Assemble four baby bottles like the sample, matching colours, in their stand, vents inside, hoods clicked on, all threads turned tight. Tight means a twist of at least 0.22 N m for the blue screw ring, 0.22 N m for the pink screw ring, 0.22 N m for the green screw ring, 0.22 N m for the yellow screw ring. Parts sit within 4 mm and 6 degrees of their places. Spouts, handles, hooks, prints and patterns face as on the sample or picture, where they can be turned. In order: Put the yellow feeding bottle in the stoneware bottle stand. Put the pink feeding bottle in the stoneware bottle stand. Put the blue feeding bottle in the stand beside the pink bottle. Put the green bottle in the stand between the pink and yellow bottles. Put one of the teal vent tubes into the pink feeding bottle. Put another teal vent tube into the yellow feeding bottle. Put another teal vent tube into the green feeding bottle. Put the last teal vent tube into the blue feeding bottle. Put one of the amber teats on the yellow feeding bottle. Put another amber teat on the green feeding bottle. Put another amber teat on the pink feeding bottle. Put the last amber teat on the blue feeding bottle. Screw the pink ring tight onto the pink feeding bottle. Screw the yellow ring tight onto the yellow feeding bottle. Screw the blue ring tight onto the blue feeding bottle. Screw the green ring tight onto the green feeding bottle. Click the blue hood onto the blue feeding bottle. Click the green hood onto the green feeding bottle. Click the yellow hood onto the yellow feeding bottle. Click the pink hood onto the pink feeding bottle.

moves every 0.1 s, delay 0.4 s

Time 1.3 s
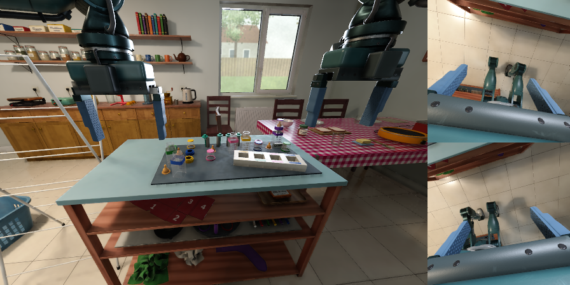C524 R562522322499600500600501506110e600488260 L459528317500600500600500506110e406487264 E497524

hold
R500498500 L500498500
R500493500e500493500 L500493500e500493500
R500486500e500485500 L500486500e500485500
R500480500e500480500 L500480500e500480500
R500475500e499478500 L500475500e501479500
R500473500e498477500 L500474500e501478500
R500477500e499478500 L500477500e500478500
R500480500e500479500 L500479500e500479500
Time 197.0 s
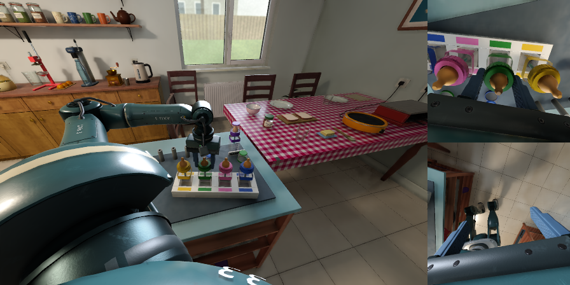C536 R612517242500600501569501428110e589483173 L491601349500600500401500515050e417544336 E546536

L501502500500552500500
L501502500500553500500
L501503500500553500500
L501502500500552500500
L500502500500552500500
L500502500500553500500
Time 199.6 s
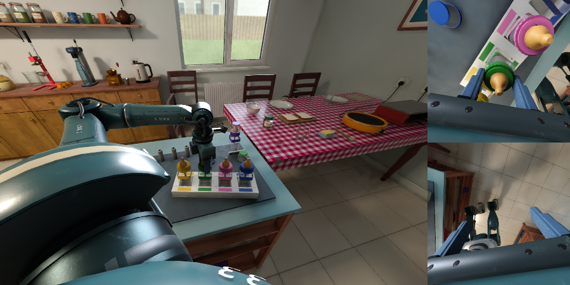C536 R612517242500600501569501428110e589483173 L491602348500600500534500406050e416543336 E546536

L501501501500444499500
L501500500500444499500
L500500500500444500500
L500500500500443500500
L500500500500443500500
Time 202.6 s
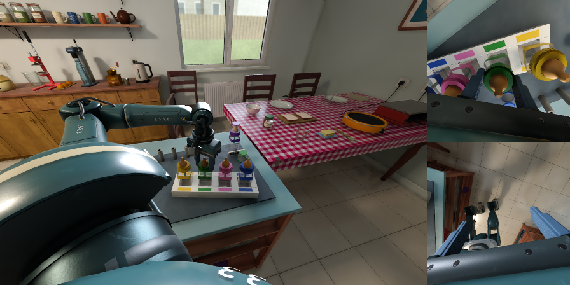C536 R612517242500600500569501428110e589483173 L491602349501600499420501561050e417543336 E546536

L500500501501552500500
L500501501501551500500
L500501501501551500500
L500501501501552500500
L500501501501552500500
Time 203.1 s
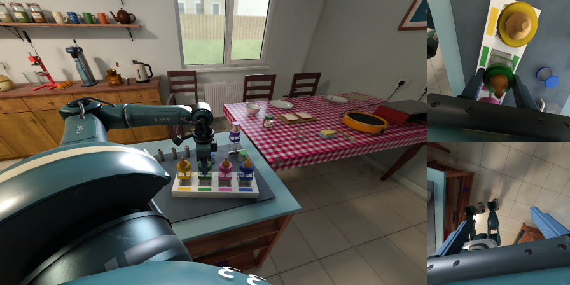C536 R612517242500600500569501428110e589483173 L491603348501600499515501599050e417544336 E546536

L500501501501552500500
L500501501501552500500
L500501501501552499500
L500501501501552499500
L500501501501552500500
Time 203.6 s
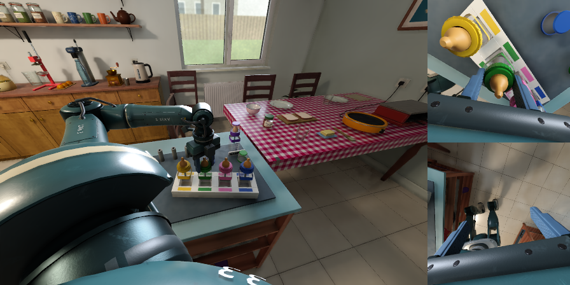C536 R612517242500600501569501428110e589483173 L491603348500600499585501553050e417544336 E546536

L501501501500552500500
L501501501500552500500
L500501500500552500500
L500501500500548499500
L500501500500531500500
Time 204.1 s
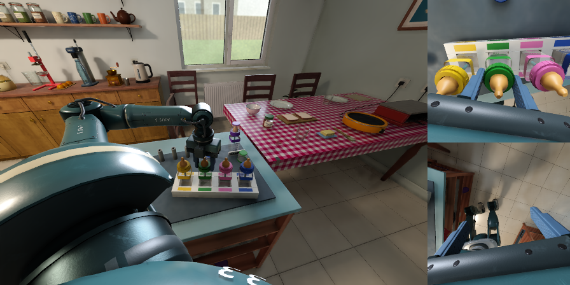C536 R612517242500600501569501428110e589483173 L491603349500600500592500461050e417544336 E546536

hold
L500501500500502500500
hold
hold
L500501500500477500510
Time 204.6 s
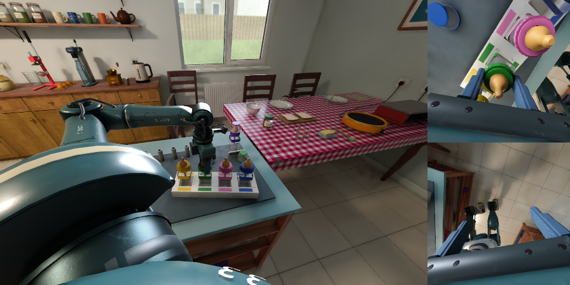C536 R612517242500600501569501428110e589483173 L491603349500600500532500405050e417544336 E546536

L500501500500453500509
L500501500500444500500
L501500500500444500500
L501499500500444500500
L500499500500443500500
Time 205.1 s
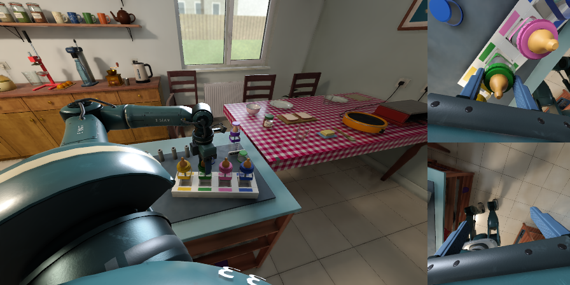C536 R612517242500600500569501428110e589483173 L491603349500600500561500421060e417544336 E546536

L499500500500443500500
L500500500500444500500
L500500500500444499500
L500500500500443499500
L500500500500443500500
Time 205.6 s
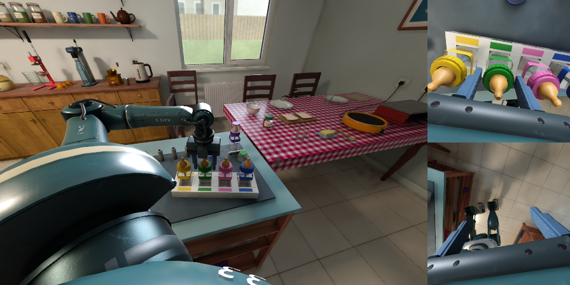C536 R612517242500600500569501428110e589483173 L491603349500600500600500502059e417545336 E546536

L500500500500444500500
L500500500500444500500
L500500500500444500500
L500500500500444500500
L500499500500444500500
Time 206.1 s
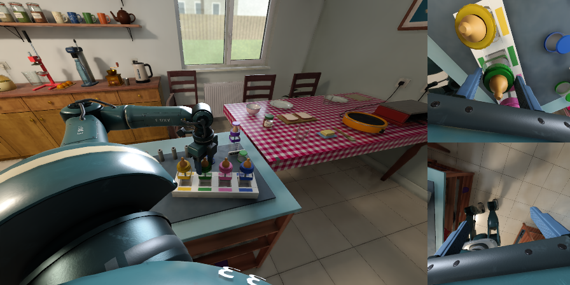C536 R612517242500600500569501428110e589483173 L491603349501600500539500592059e417545336 E546536

L500499500500443500500
L500500500500443500500
L500501500500444500500
L500500500500451500487
L500500500500489500500
